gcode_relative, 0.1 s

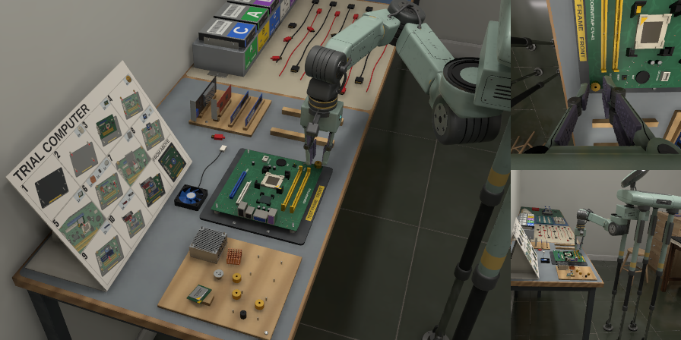R 525 34 54, 0 0 -100, 100 -3 0, 22. Base. Camera 302 1089 936, 26 -71 -65, -94 -33 -1

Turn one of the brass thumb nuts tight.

G91 G1 X-0.1 Y-0.8 Z0.1 A0.0 B0.0 C12.5 S22.3
